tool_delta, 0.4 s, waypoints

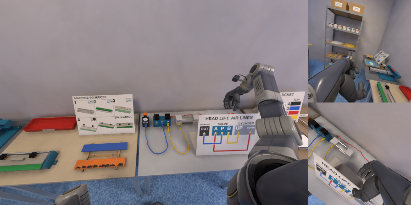R 462 469 475, -5 86 -51, -15 50 85, 40, tips 15 19 124, 21 74 125, 4 74 125, -12 75 122, -28 77 109. L -635 409 -36, -49 56 66, 87 25 43, 15, tips 17 -26 106, 17 -68 107, 6 -44 74, -10 -40 66, -21 -39 59. Base. Camera 750, 0 67 74, 100 0 0

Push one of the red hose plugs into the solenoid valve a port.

R498500543500500500490t500506500i500494500m500495500r500494500l500495500 L500500500500500500500i500501500m500500499r500500500l499500500
